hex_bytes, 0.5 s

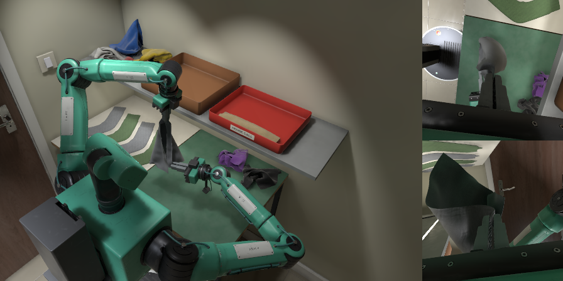R -124 971 945, -92 14 37, -37 2 -93, 5. L -153 751 993, -14 98 11, 60 0 80, 2. Base. Camera 1960, 2 66 75, 100 -3 0

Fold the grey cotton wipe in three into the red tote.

7FC801806800800800FEF800800800800800800FFF800800800
